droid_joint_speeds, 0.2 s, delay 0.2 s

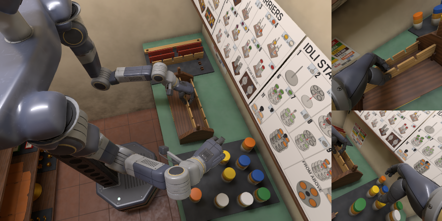R joints 5 16 32 108 45 -93 -55, 479 -265 242, 32 20 -93, 80 48 37, 71, tips 15 4 125, 23 90 126, 6 90 125, -10 40 66, -21 39 60. L joints 13 7 -33 94 1 -60 20, 491 64 88, 3 -18 -98, -100 6 -4, 1, tips 15 -38 124, 23 -55 125, 7 -54 126, -10 -43 56, -22 -41 51. Torso joints 753. Base. Camera 308 -485 944, 6 52 -85, 97 -22 -6

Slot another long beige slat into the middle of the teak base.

[0.00, 0.00, 0.00, 0.00, 0.00, 0.00, 0.00, 0.25, 0.000, 0.000, 0.000, 0.000, 0.000, 0.000, 0.000, 0.000, 0.000, 0.000, 0.000, 0.000, 0.000, 0.000, 0.000, 0.01, -0.02, 0.01, -0.07, 0.00, 0.09, -0.02, 1.00, 0.000, 0.000, 0.000, 0.000, 0.000, 0.000, 0.000, 0.000, 0.000, 0.000, 0.000, 0.000, 0.000, 0.000, 0.000, 0.000, 0.000, 0.000, 0.00]
